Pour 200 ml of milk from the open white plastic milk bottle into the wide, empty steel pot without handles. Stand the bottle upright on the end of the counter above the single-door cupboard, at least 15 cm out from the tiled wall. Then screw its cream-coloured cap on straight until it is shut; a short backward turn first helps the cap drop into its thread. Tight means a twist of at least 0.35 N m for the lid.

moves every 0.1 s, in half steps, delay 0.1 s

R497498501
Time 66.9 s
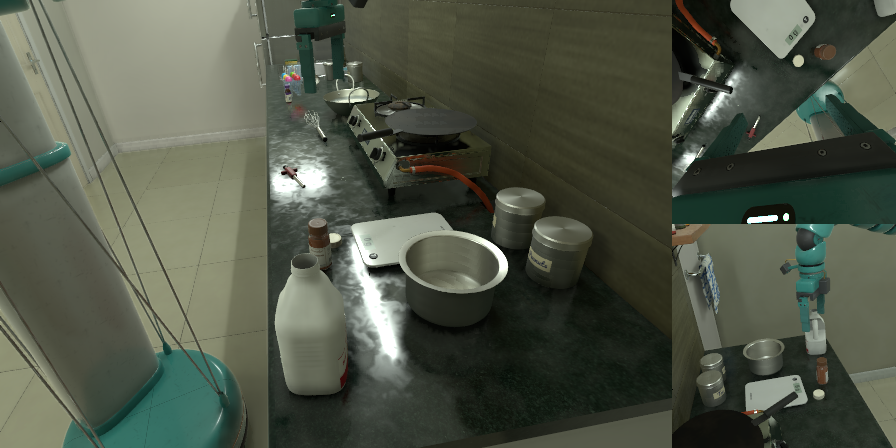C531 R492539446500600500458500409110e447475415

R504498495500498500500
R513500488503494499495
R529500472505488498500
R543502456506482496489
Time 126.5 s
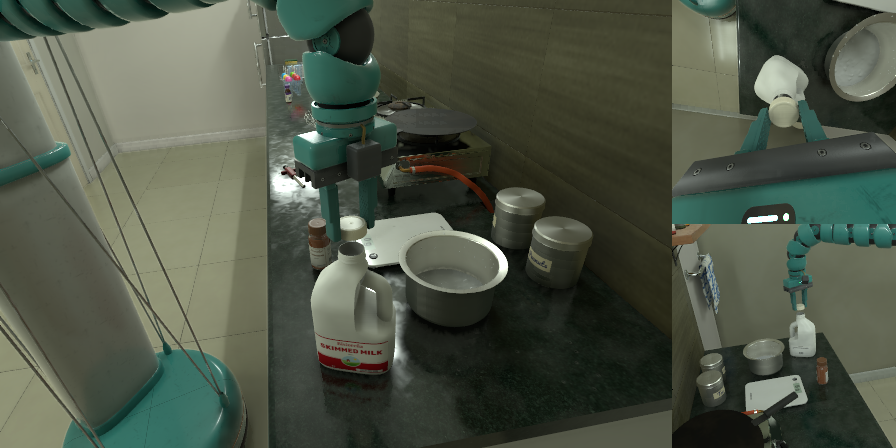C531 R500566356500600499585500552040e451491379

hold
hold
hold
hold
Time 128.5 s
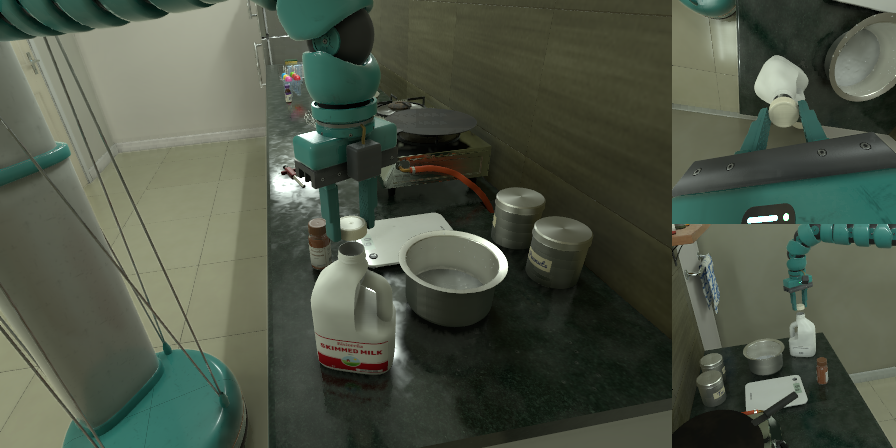C531 R500566356500600499585500552040e451491379

hold
hold
hold
hold
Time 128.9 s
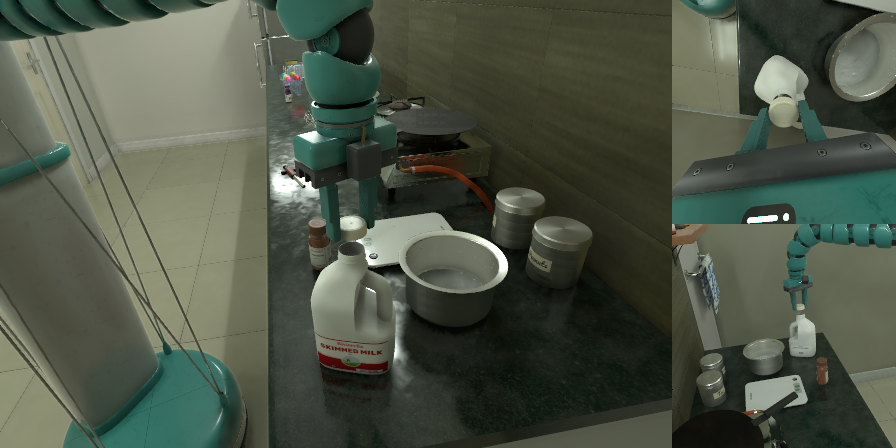C531 R500566356500600499585500552040e451491379

hold
hold
hold
hold
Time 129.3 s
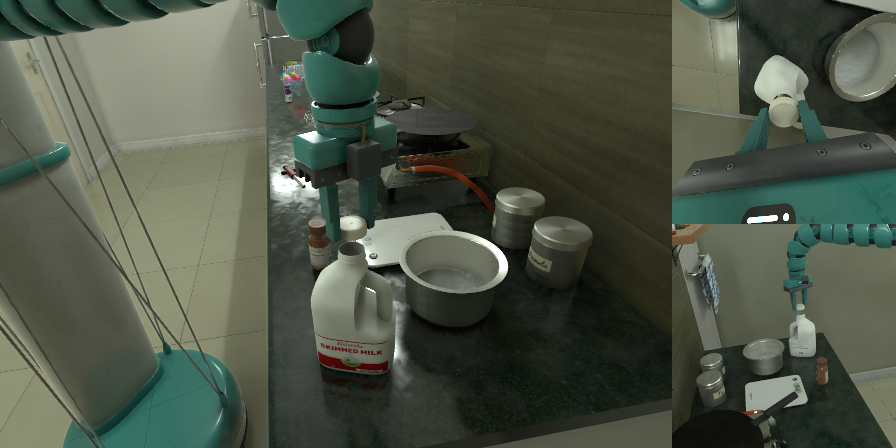C531 R500566356500600499585500552040e451491379

hold
hold
hold
hold
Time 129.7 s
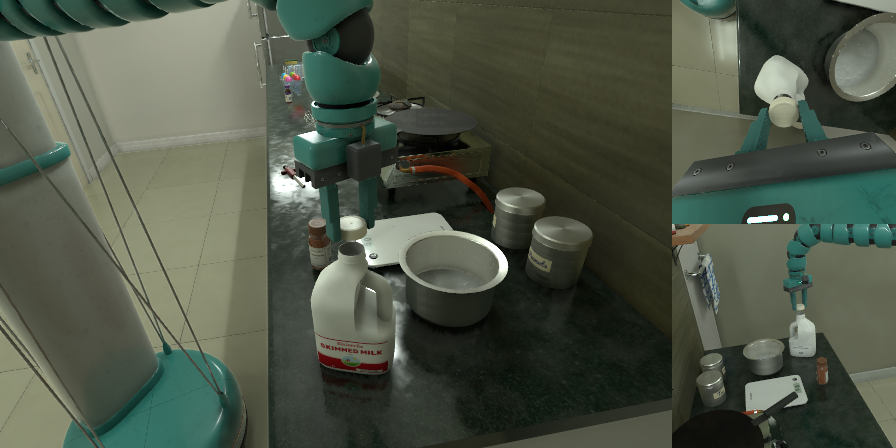C531 R500566356500600499585500552040e451491379

hold
hold
hold
hold
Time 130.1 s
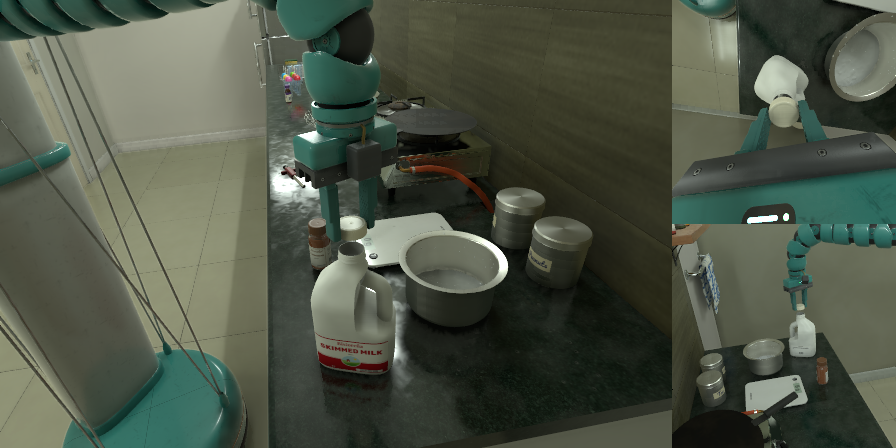C531 R500566356500600499585500552040e451491379

hold
hold
hold
hold
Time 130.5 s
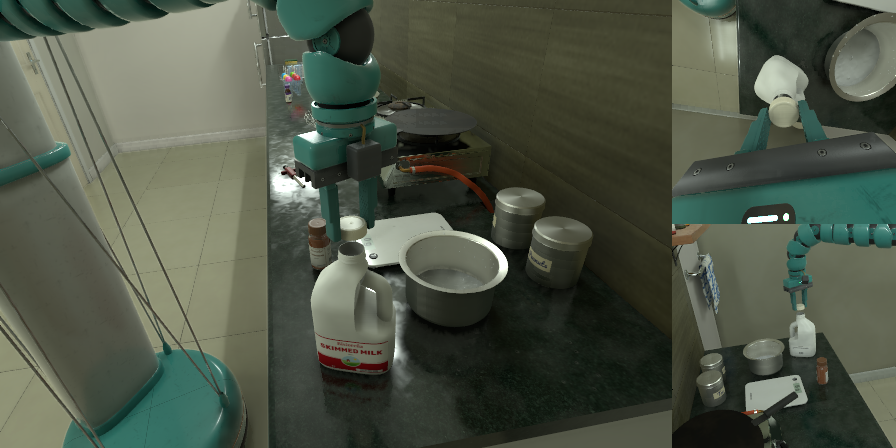C531 R500566356500600499585500552040e451491379

hold
hold
hold
hold
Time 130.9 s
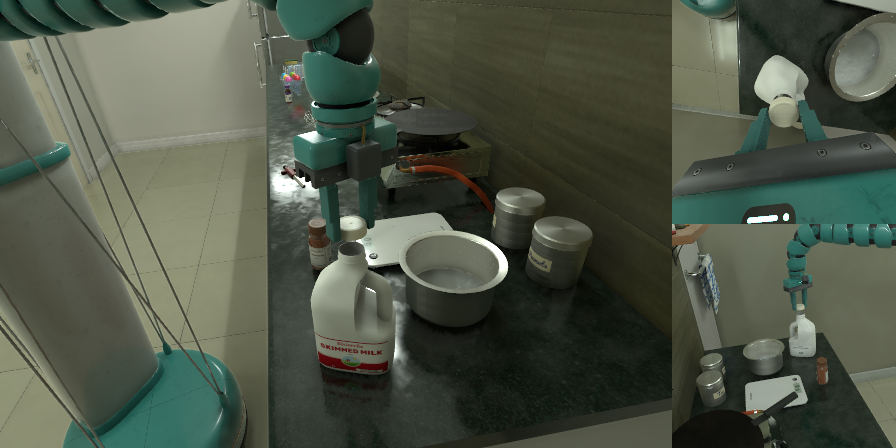C531 R500566356500600499585500552040e451491379

hold
hold
hold
hold
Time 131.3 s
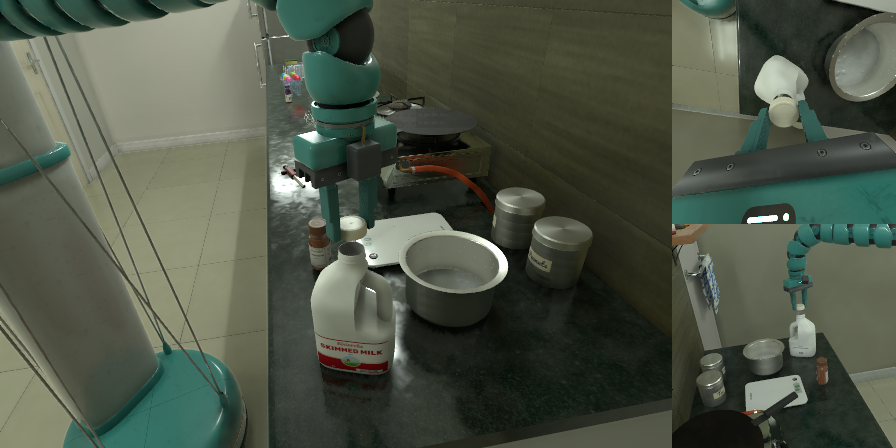C531 R500566356500600499585500552040e451491379

hold
hold
hold
hold
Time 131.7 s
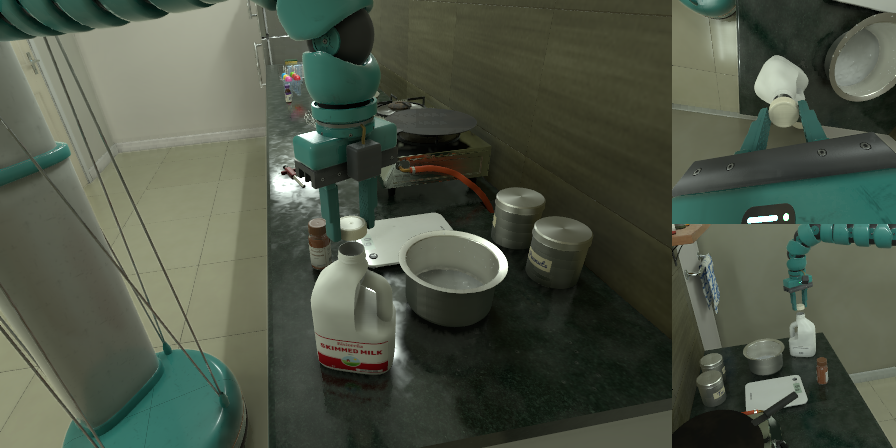C531 R500566356500600499585500552040e451491379

hold
hold
hold
hold
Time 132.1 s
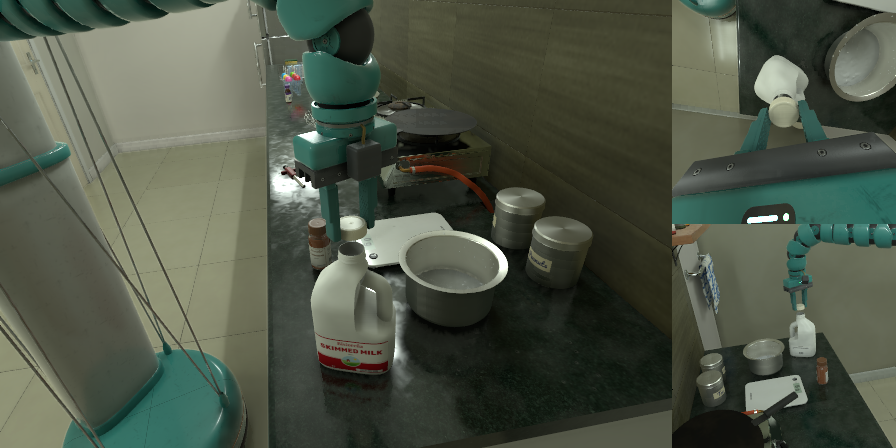C531 R500566356500600499585500552040e451491379

hold
hold
R497508501
R498518499
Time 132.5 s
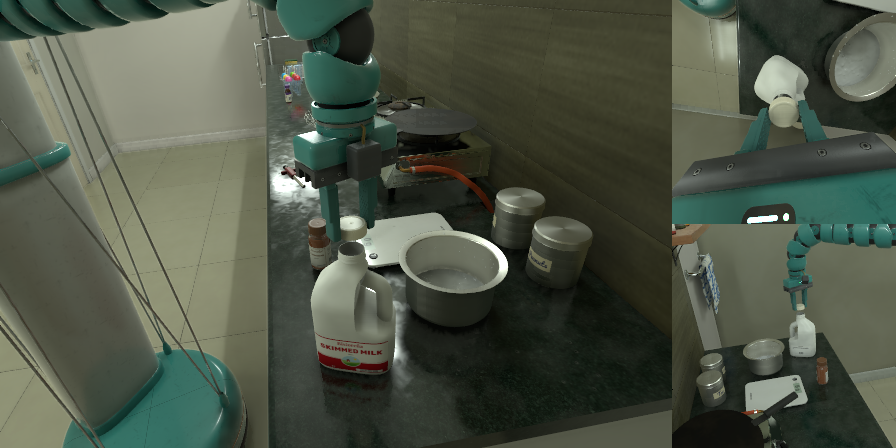C531 R500566356500600499585500552040e451491379

R498522499
R498520499
hold
R499502502
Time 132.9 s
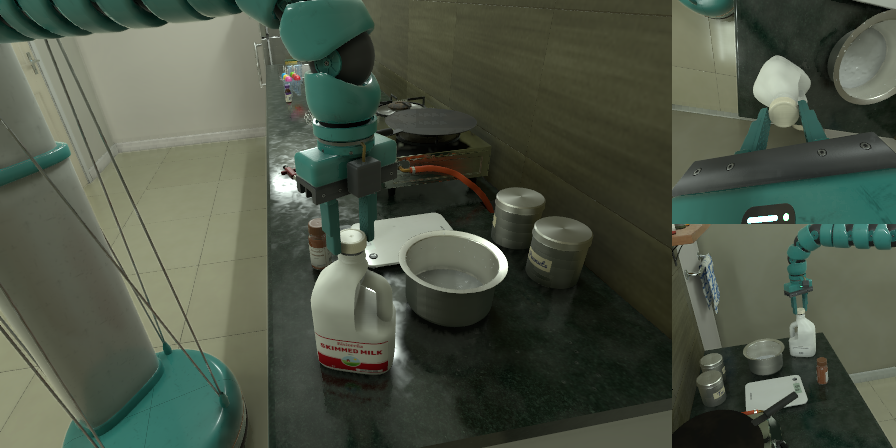C531 R500571355500600500585501552040e451493378

hold
hold
hold
hold
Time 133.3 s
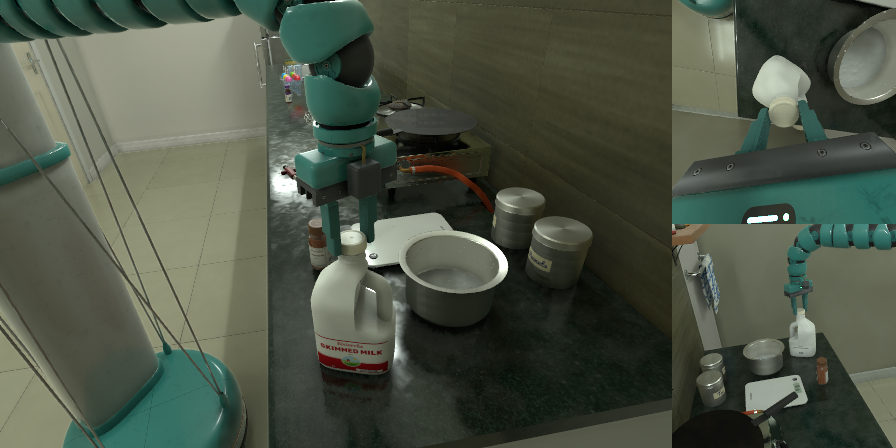C531 R500571355500600500585500552040e451494379

hold
R497498501
R498500499
R499504502
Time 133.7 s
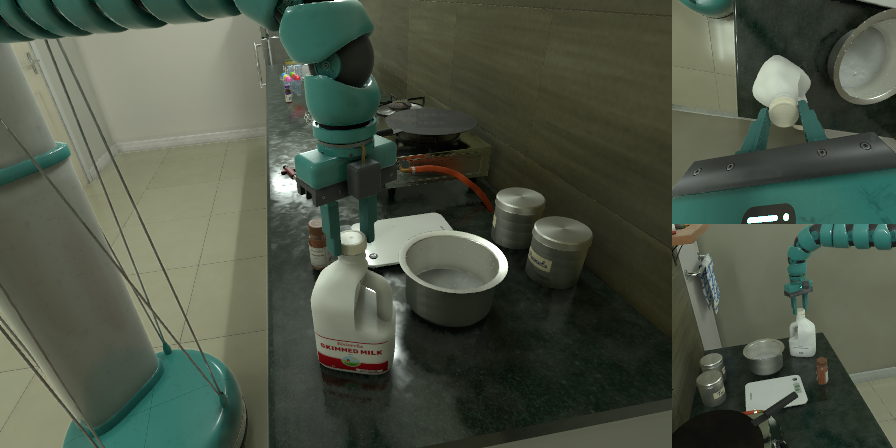C531 R500571355500600499585500552040e451494378

R499508502
R497506501
R497504501
R499502502
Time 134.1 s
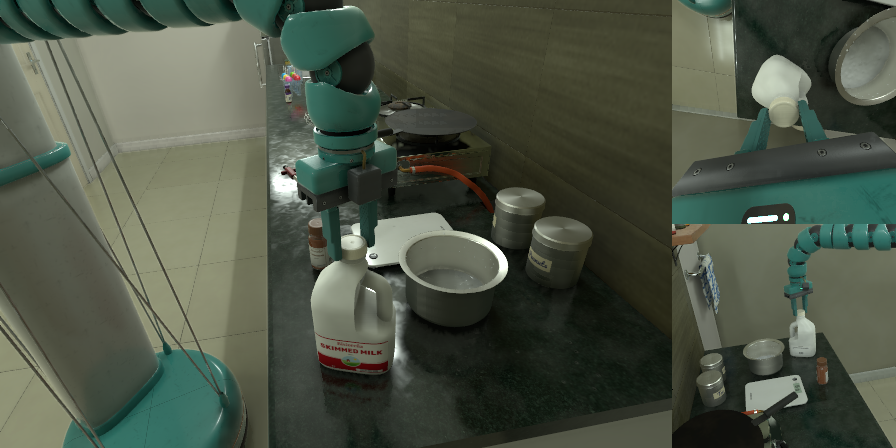C531 R500573355500600499585500552040e451495378

R499502502
hold
hold
hold
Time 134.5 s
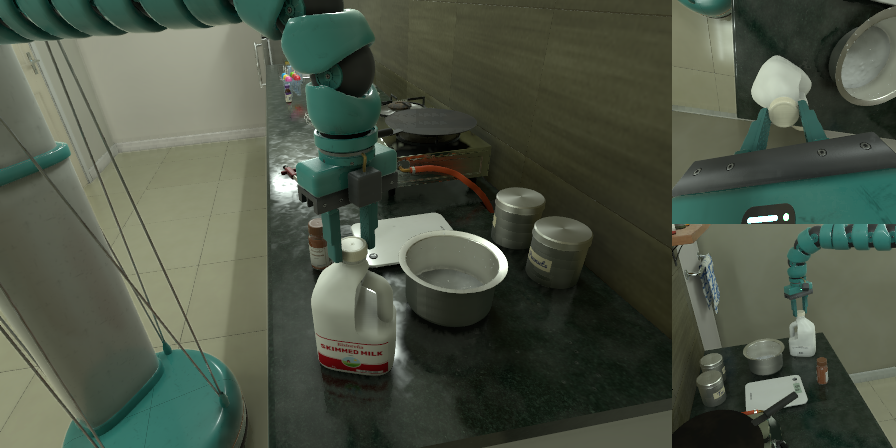C531 R500573355500600500585500552040e451495378

hold
R497498503
hold
hold
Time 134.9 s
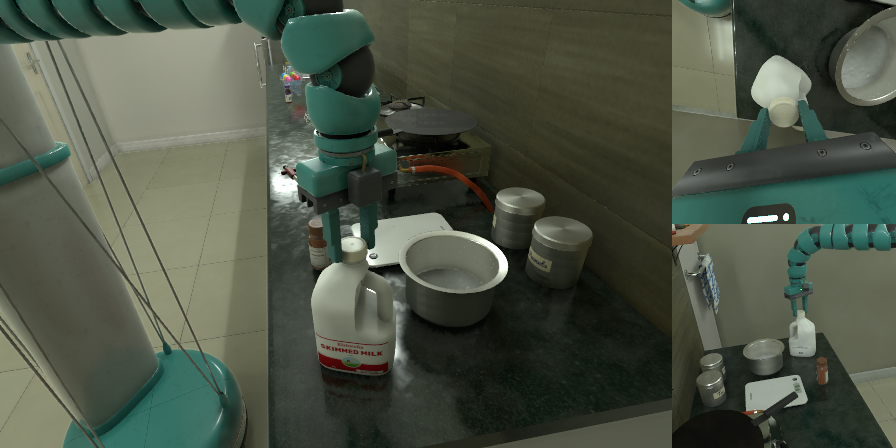C531 R500573355500600499585500552040e451495378

R499498504500500500494
hold
hold
hold
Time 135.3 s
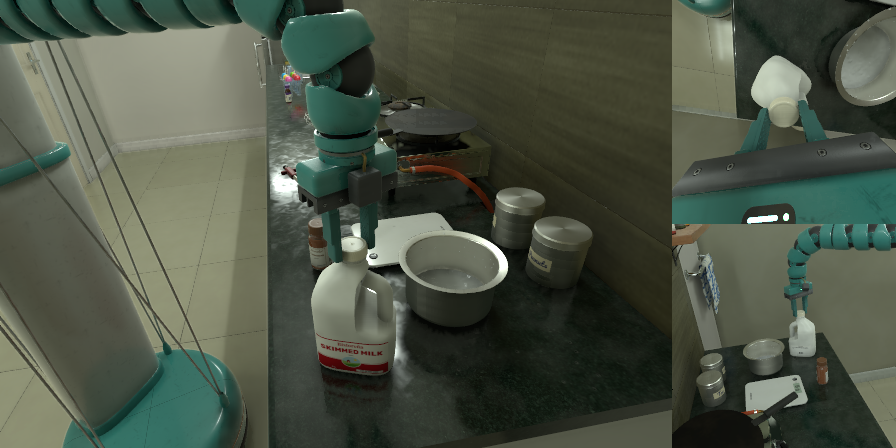C531 R500573355500600499585500552040e451495378

hold
hold
hold
hold
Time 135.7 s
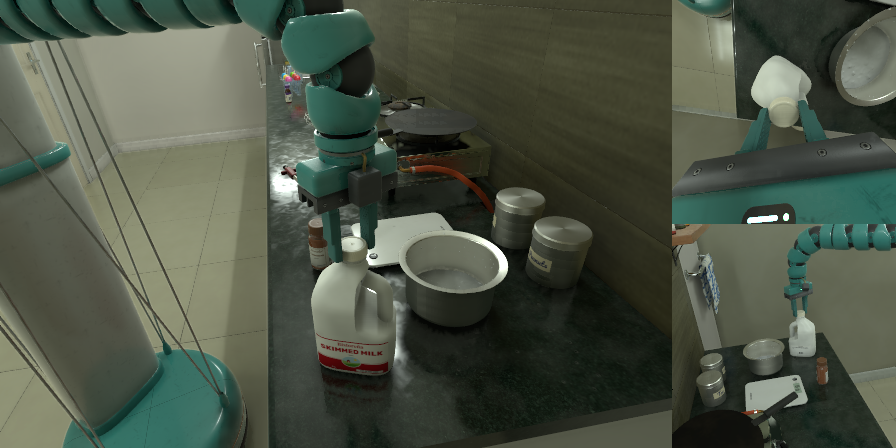C531 R500573355500600499585500552039e451495378

R497500501
R497506501
R497510503500496500500
R499514504500486500500
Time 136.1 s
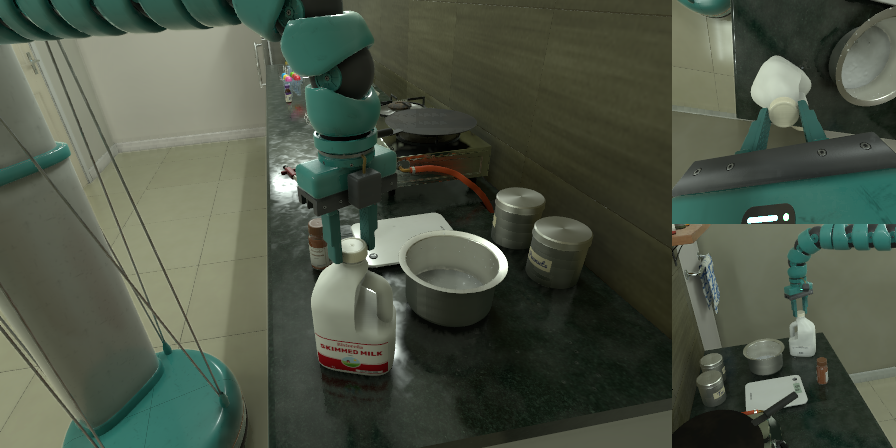C531 R500574355500600500585500553039e451495378

R499520504500476500500
R499522504499470502500
R499524504499486502500
R495526502500530500500
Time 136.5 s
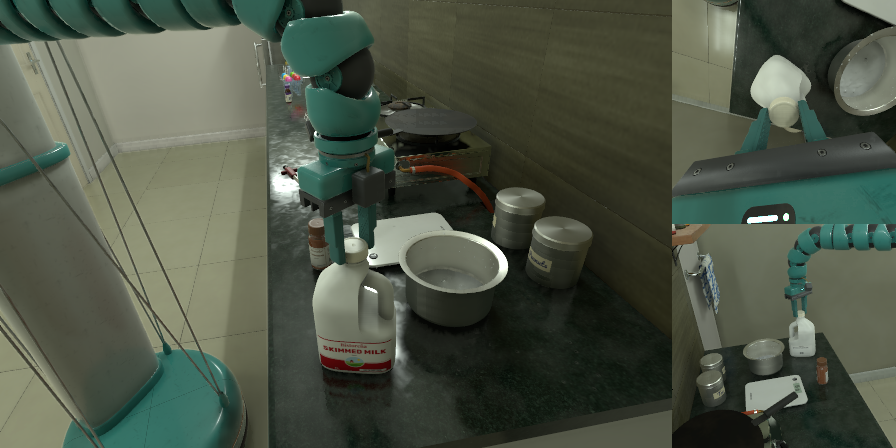C531 R501574355501600500576500564039e452495377

R495526502499568502500
R495526502499586502500
R495526502499588502500
R495526502501590503500
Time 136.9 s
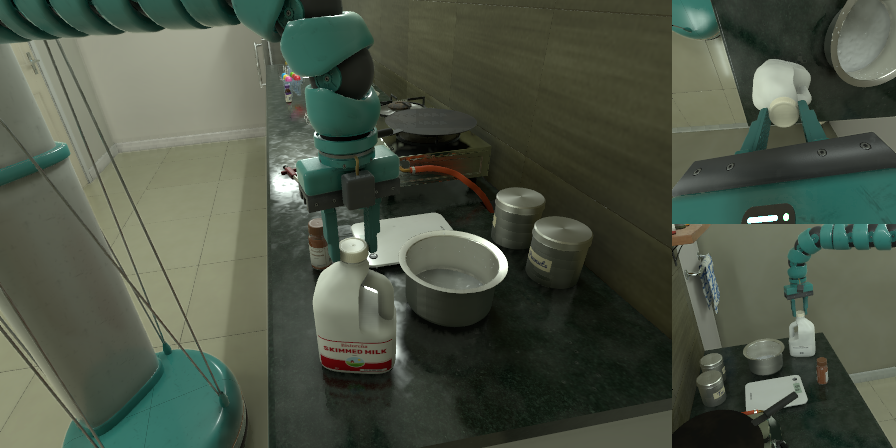C531 R501574355501600500599499514039e452495377

R495528502502590501500
R495528502500590500500
R495528502502588501500
R495528502502588501500
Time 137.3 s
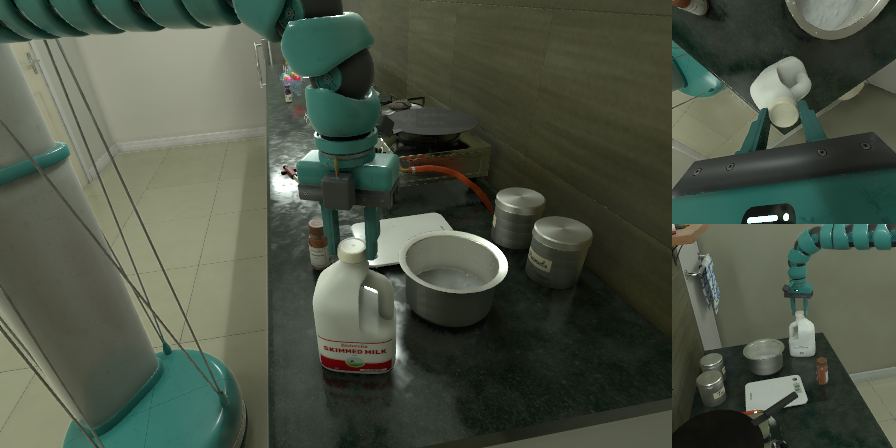C531 R501574355501600499591499459039e452495377

R495528502502590501500
R495528502502590501500
R495528502502590501500
R495528502502590501500
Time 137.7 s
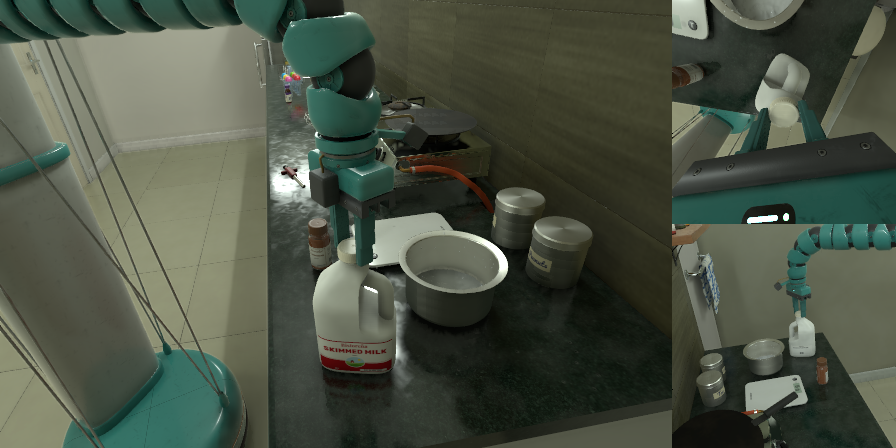C531 R501574355500600499548499412039e452495377

R495528502502590501500
R495528502500588500500
R495528502501586498500
R495528502501586498500
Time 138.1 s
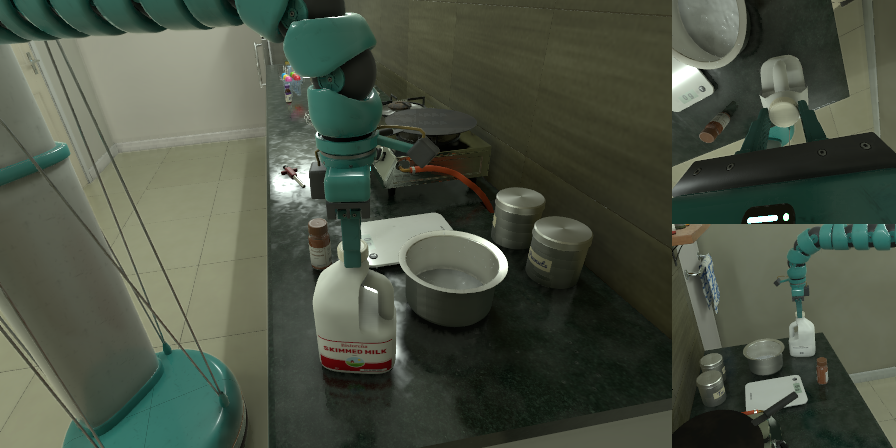C531 R501574355500600499486499401039e452495377

R495528502500588500500
R495528502502590501500
R495528502500590500500
R495528502500590500500
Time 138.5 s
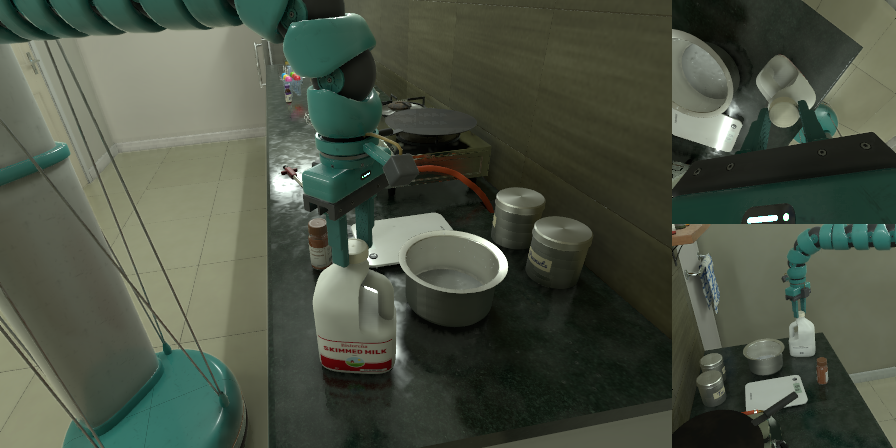C531 R501574355500600499430500429039e452495377

R495528502501590498500
R495528502501588498500
R495528502500588500500
R495528502500590500500
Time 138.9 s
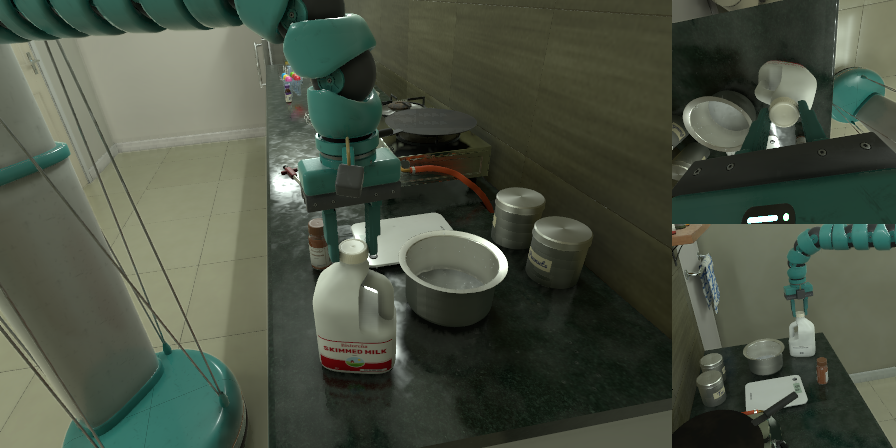C531 R501574355500600499401500485039e452495377

R495528502501590498500
R495528502501590498500
R497528503500590500500
R497530503500590500500
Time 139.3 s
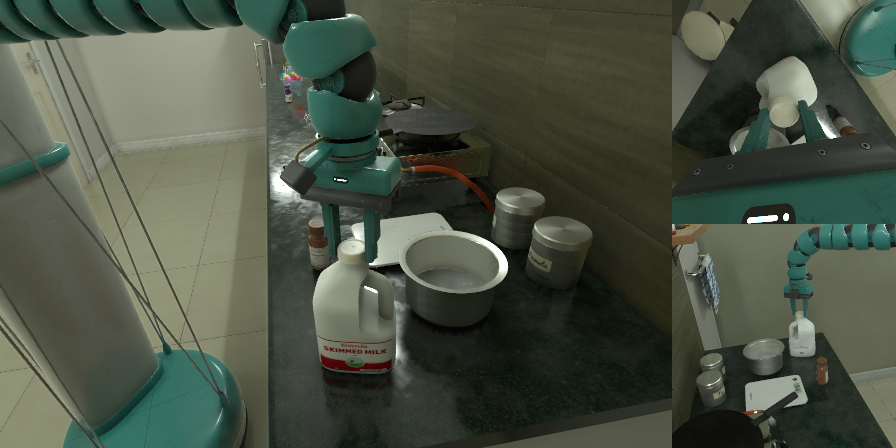C531 R501574355499600500416500555039e452495376

R495528502499590497500
R495528502499584497500
R497528503500554500500
hold
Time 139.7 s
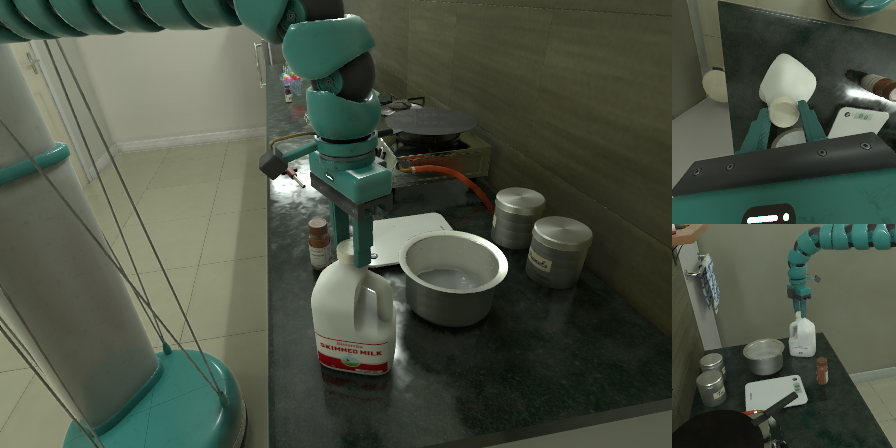C531 R500574355500600500456500590039e452495377

hold
R497528501498504499500
hold
hold
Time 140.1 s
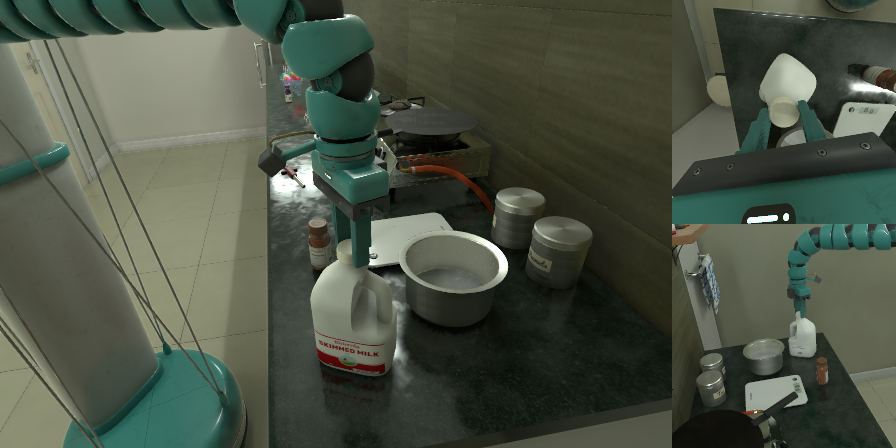C531 R500574355500600500457500590039e452495377

hold
hold
R497518501500504500500
R497512501500504500521
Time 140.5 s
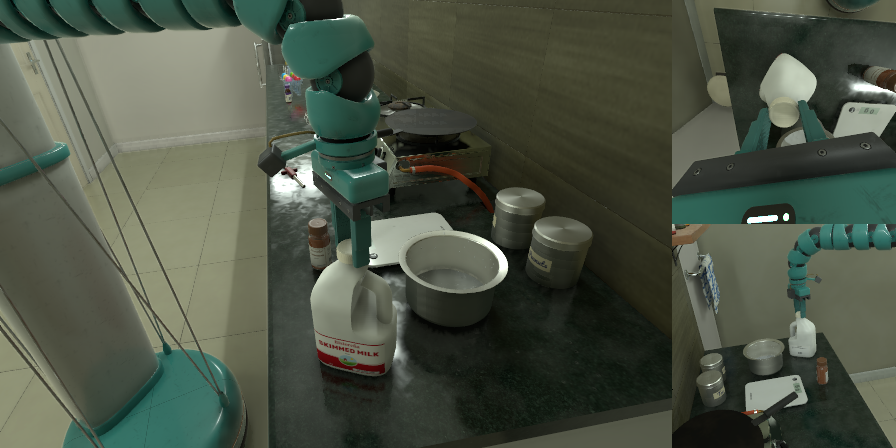C531 R500574355500600499457501590039e452495377

R497510501
hold
R497504501
R497494503501502498540
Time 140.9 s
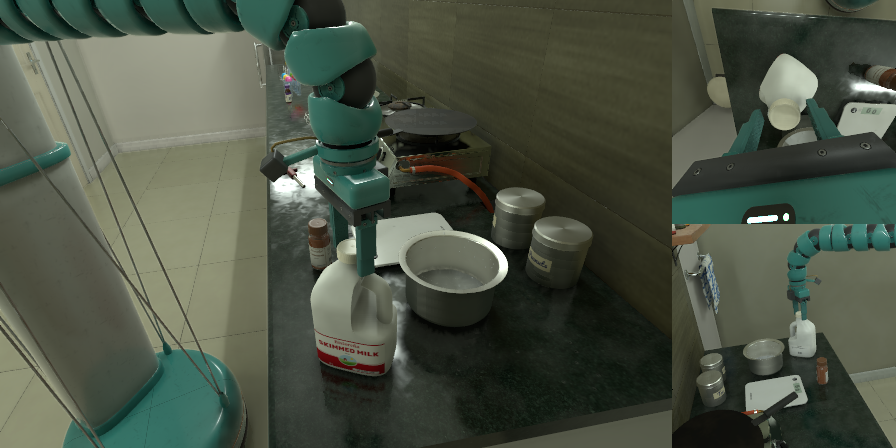C531 R500576355500600500458500591060e452496377

R497484503500500500540
R499472504500500500528
R499454502
R497438503
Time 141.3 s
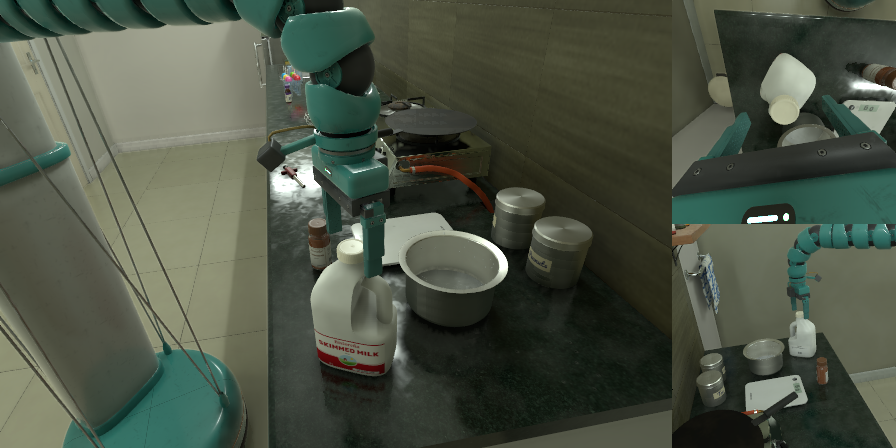C531 R501572355500600500458500591100e451494378

R497430501
R499432502
R497446501
R499464502
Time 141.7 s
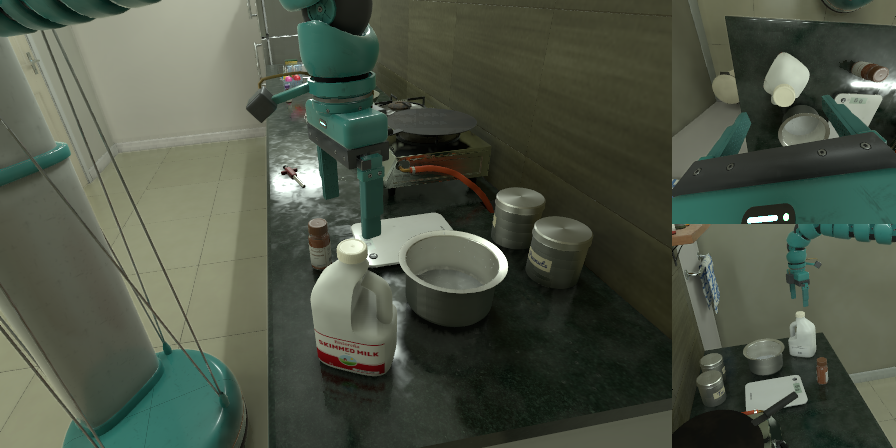C531 R500558355500600500459500591104e450487379

R499480502
hold
hold
hold
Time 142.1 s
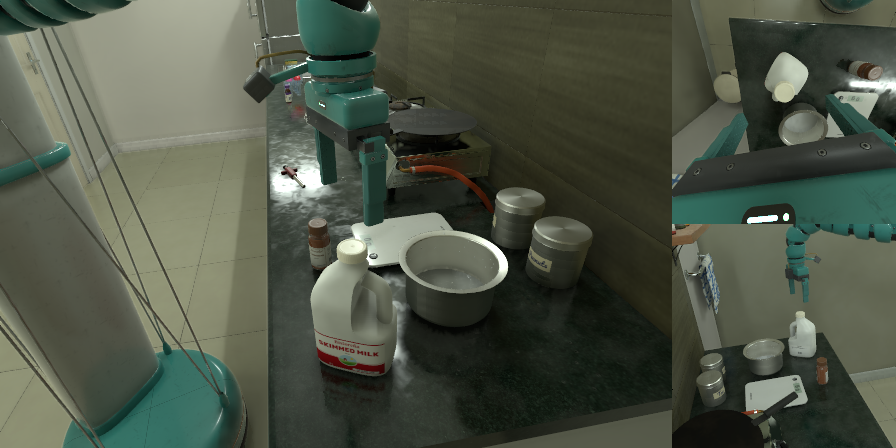C531 R500554355500600500458500591110e450484379

hold
hold
hold
hold
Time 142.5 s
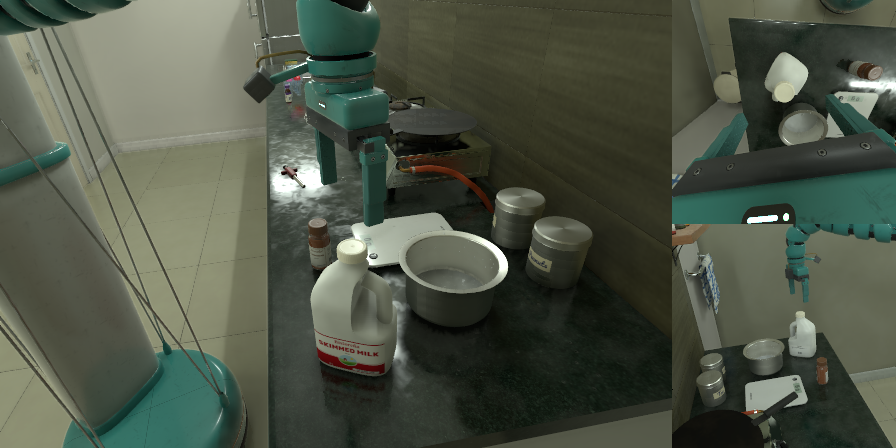C531 R500554355500600500458500591110e450484379

hold
hold
hold
hold
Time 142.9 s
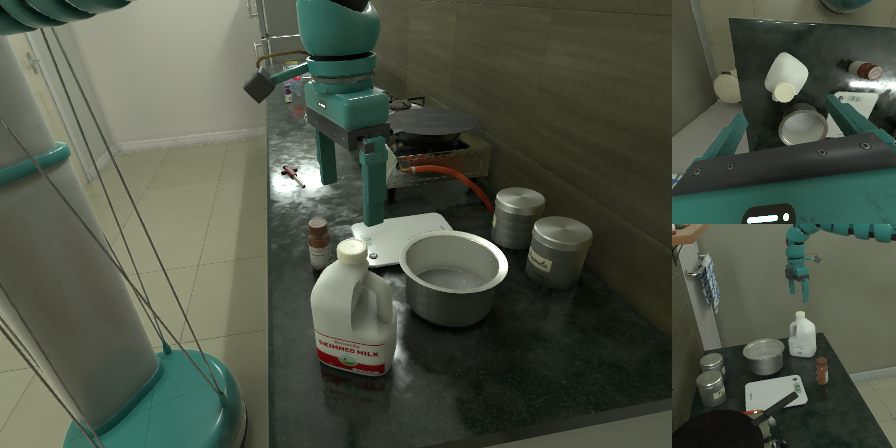C531 R500554355500600500458500591110e450484379

hold
hold
hold
hold
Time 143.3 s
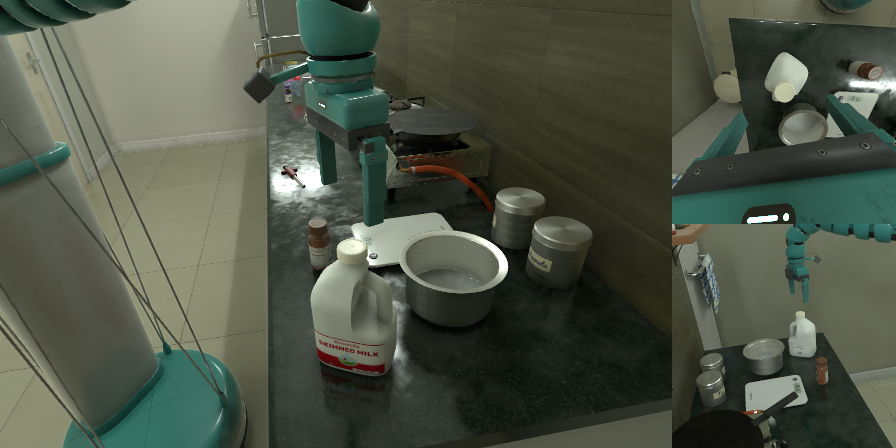C531 R500554355500600500458500591110e450484379

hold
hold
hold
hold
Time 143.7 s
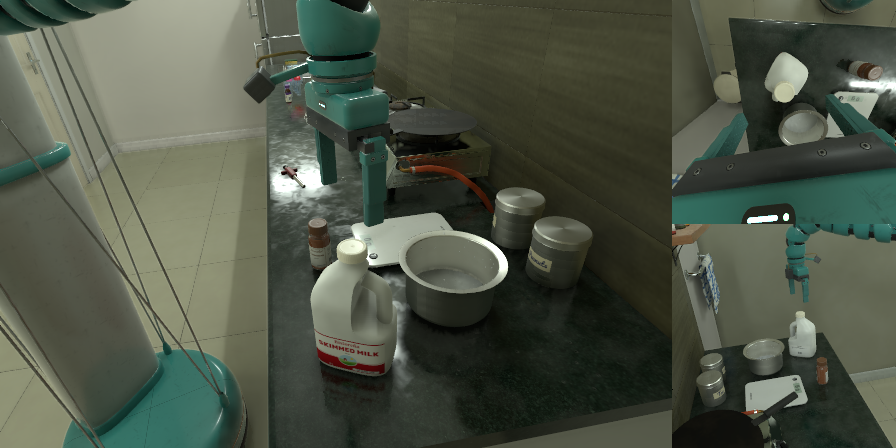C531 R500554355500600500458500591110e451484379

hold
hold
hold
hold
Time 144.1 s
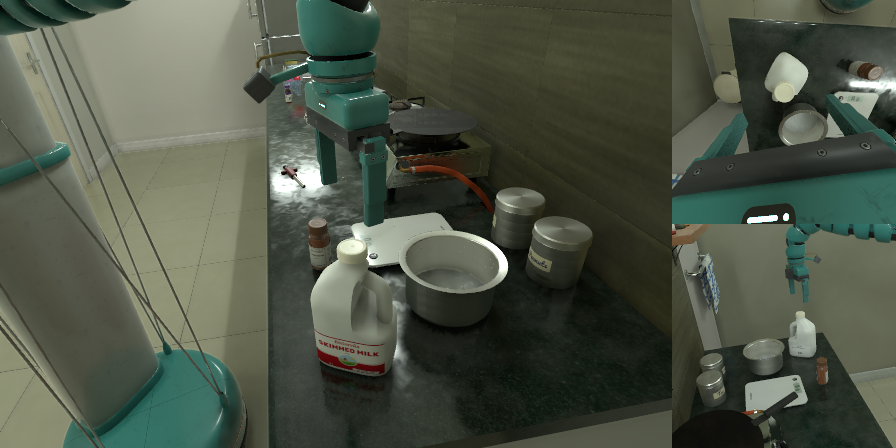C531 R500554355500600500458500591110e451484379

hold
hold
hold
hold
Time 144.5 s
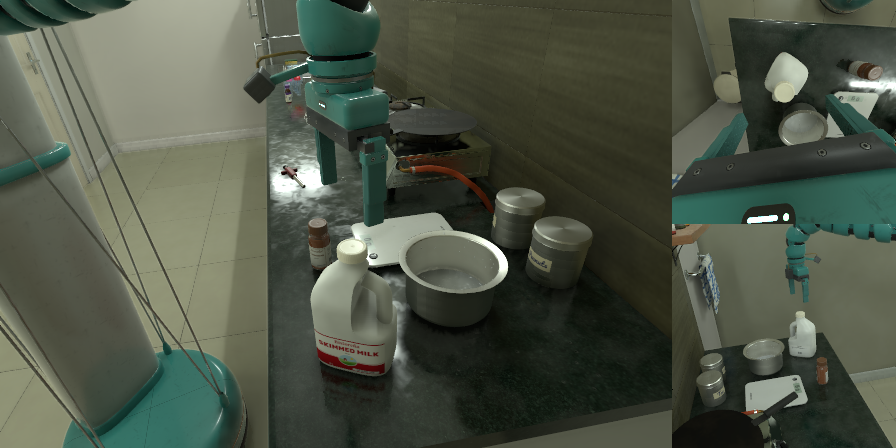C531 R500554355500600500458500591110e451484379

hold
hold
hold
hold
